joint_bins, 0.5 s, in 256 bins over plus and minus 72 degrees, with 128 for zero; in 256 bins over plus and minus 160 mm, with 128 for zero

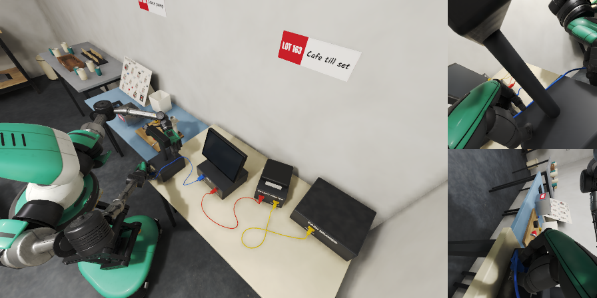R joints 126 0 -117 110 128 -7 -70, 297 236 49, 34 46 -82, -75 66 5, 8, tips 16 30 125, 16 62 127, 6 44 71, -10 40 63, -21 40 57. L joints 109 107 -99 114 -41 56 115, 414 341 105, 16 -32 -93, -53 77 -36, 14, tips 15 -27 123, 15 -68 126, 6 -44 74, -10 -40 66, -22 -39 59. Torso joints 180. Base. Camera 712 -384 963, -2 68 -74, 100 5 2

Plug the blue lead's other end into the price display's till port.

120 132 134 124 128 115 121 0 128 127 128 128 128 128 128 128 129 128 128 129 128 128 129 128 128 128 128 128 128 128 98 128 127 129 128 128 128 128 128 128 128 128 128 128 128 128 128 128 128 128
